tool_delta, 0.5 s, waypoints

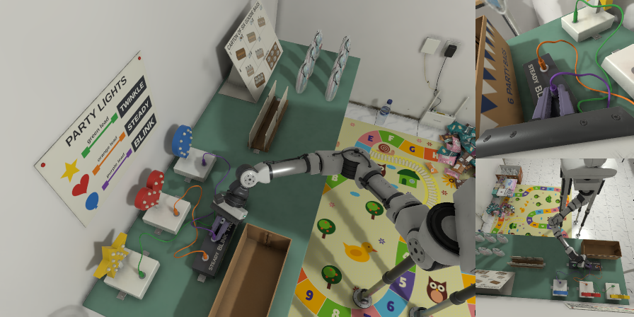R -70 1051 462, -46 64 -61, -80 0 60, 15. Base. Camera 1105, 0 80 59, 100 0 0

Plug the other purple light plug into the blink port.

R500500490499501499513 B500500500
